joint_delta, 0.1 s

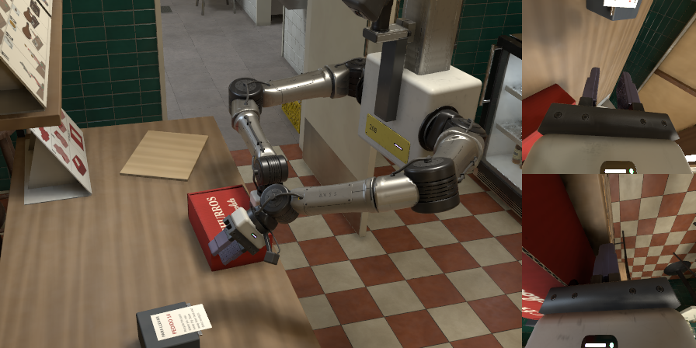R joints 87 10 -100 93 86 -80 0, 488 44 31, 2 0 -100, -99 13 -2, 0. L joints 107 41 -121 91 51 -36 -17, 711 242 153, 79 -13 -60, 60 -4 80, 30. Torso joints 305. Base. Camera 1130 1275 1022, -38 -77 -51, -90 44 2

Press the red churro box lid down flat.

R494498497495504500495501 L425561562483281536592500 B500500500
